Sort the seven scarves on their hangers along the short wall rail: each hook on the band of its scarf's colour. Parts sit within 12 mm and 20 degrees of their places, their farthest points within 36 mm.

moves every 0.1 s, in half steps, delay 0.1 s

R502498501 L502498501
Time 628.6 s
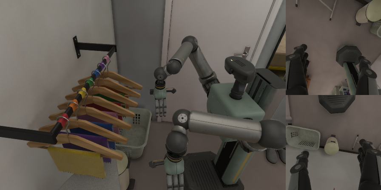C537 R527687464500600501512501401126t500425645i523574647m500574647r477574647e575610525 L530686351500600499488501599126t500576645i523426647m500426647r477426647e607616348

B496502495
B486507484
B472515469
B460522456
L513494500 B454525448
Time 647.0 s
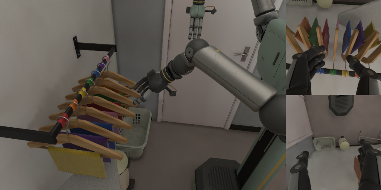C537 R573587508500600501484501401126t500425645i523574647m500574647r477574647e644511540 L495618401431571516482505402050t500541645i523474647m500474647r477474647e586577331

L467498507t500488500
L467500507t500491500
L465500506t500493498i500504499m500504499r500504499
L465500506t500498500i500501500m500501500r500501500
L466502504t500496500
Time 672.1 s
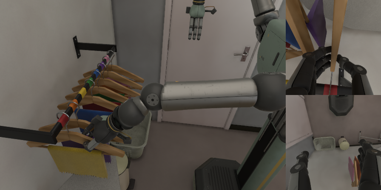C537 R573587508500600501484501401126t500425645i523574647m500574647r477574647e644511540 L455627349431571515483505402006t500514644i523491646m500490646r477490646e582566340

L526472500
L530478498
L526486500
L520490500502502501500
L513496500
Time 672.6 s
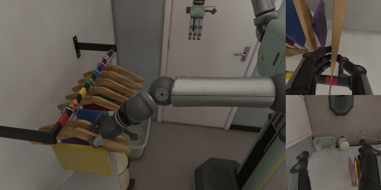C537 R574587508500600501484501401126t500425645i523574647m500574647r477574647e644511540 L461623348431571516483505402006t500514644i523491646m500490646r477490646e587563333

hold
hold
hold
hold
hold
L506494502
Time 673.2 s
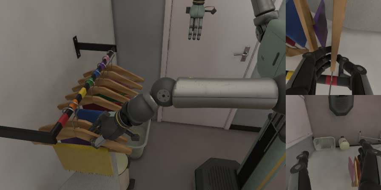C537 R573587508500600501484501401126t500425645i523574647m500574647r477574647e644511540 L461623348431571516482505402006t500514644i523491646m500490646r477490646e587563333

hold
hold
hold
L526492500t500476487r500515493
L554488497499500502500
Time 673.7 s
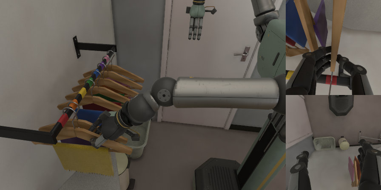C537 R573587508500600501484501401126t500425645i523574647m500574647r477574647e644511540 L463623348431571516482505402006t500514644i523491646m500490646r477490646e589563331

L580482489
L597476487e569494435
L607476487e580500434
L607478487
L608482489
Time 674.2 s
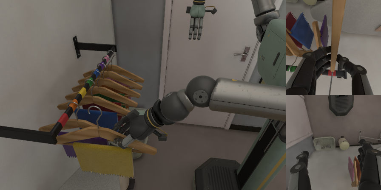C537 R574586508500600501484501401126t500425645i523574647m500574647r477574647e644511540 L488618344431570516483505402006t500514644i523491646m500490646r477490646e610564311

L606482489
L605482486
L608482486
L608484489
L606486495
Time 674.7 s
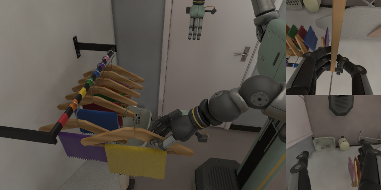C537 R573587508500600501484501401126t500425645i523574647m500574647r477574647e644511540 L517614341431570516482505402006t500514644i523491646m500490646r477490646e633578300

L603488515
L596490540
L572492570
L547496593
L519500605
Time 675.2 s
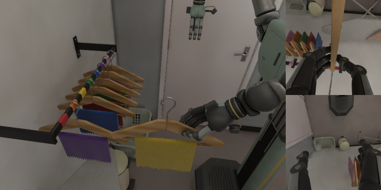C537 R574586508500600501484501401126t500425645i523574647m500574647r477574647e643511540 L539612354431570516482505402006t500514644i523491646m500490646r477490646e640584298

L497502604500500500500
L467502594
L439506577e413422539
L416506551e422436540
L402504530
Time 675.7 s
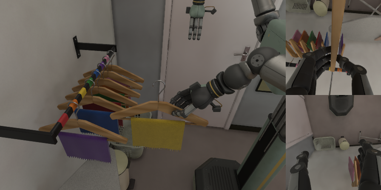C537 R573587508500600501484501401126t500425645i523574647m500574647r477574647e643511540 L526614376431571516483505402006t500514644i523491646m500490646r477490646e619565306

L398508519
L396508515
L396508515
L396510515e434484555
L398512513e434486560
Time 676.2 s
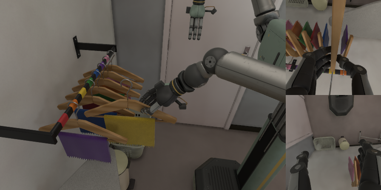C537 R573587508500600501484501401126t500425645i523574647m500574647r477574647e644511540 L498618381431571516483505402006t500514644i523491646m500490646r477490646e601559319

L395512514e432494566
L399514515t500477488i500513495m500515493r500516492e435500569
L406512512
L423508508
L445504505
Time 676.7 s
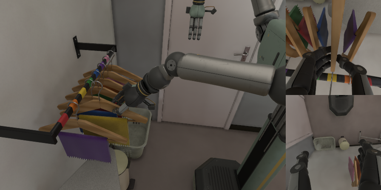C537 R573587508500600501484501401126t500425645i523574647m500574647r477574647e644511540 L471623385431571516482505402006t500514644i523490646m500490646r477490646e585559337

L473498502
hold
L504494498
hold
L500498500
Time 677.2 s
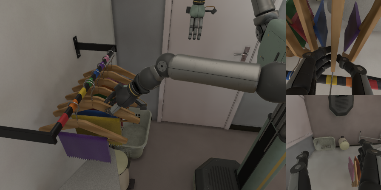C537 R574586508500600501484501401126t500425645i523574647m500574647r477574647e644511540 L467623385431570516483505402006t500514644i523490646m500490646r477490646e583560340

L488500503
L478500505
L478504505
L485512506
L492516504
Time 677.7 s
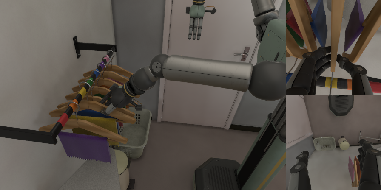C537 R573587508500600501484501401126t500425645i523574647m500574647r477574647e644511540 L462625387431571516482505402006t500514644i523490646m500490646r477490646e580562345

L494518501502502501500
L494522501
L493522502
L495518503499500502500
L496516502t500482492i500510496m500511495r500512495
